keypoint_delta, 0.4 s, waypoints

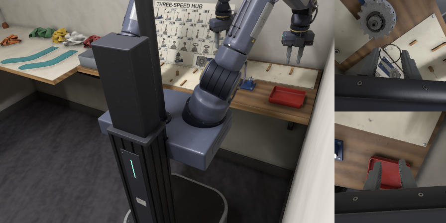R 490 523 1030, 0 100 0, 98 0 -19, 30. L 209 474 1148, 0 100 0, -96 0 -29, 39. Base. Camera 1501, -5 58 81, 100 9 0

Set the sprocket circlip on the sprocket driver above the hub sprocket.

R500500500 L539483466512500497491500501 B500500500
